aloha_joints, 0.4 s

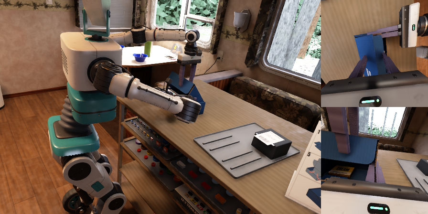R joints 73 35 -105 121 -14 -84 102, 568 -97 104, 98 7 -21, 7 -100 0, 2. L joints 102 -4 -89 47 98 -97 -36, 558 -17 167, 2 0 -100, -100 -6 -2, 58. Torso joints 331. Base. Camera -179 -1020 628, 45 77 -45, 88 -46 11
[1.782, -0.063, -1.560, 0.816, 1.712, -1.699, -0.627, 0.46, 1.283, 0.617, -1.837, 2.115, -0.246, -1.469, 1.786, 0.02, 0.331, 0.000, 0.000, 0.000]

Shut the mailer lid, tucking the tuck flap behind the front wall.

[1.750, -0.210, -1.559, 0.465, 1.727, -1.771, -0.824, 0.45, 1.283, 0.615, -1.836, 2.117, -0.244, -1.473, 1.784, 0.16, 0.331, 0.000, 0.000, 0.000]
